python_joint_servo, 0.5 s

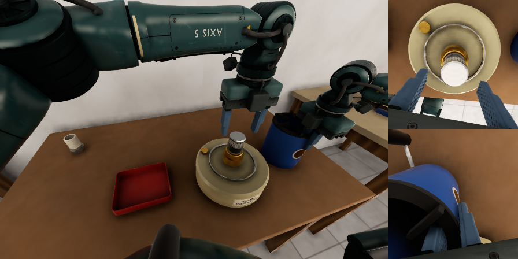R joints 114 82 -106 112 -85 94 -66, 385 -401 119, 4 0 -100, -99 -10 -4, 16. L joints 116 -16 -94 65 -63 91 -99, 379 -169 211, 0 1 -100, 0 -100 -1, 69. Torso joints 260. Base. Head -9 39. Camera 114 -13 439, 77 -12 -63, -15 -99 0
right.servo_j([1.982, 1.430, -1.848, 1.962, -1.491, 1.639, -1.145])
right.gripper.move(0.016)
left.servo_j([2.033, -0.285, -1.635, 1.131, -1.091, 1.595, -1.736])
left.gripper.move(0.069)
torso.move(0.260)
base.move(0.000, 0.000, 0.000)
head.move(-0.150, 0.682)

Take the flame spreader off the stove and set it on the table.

right.servo_j([1.984, 1.433, -1.844, 1.968, -1.494, 1.639, -1.143])
right.gripper.move(0.033)
left.servo_j([1.977, -0.288, -1.676, 1.163, -1.129, 1.537, -1.721])
left.gripper.move(0.056)
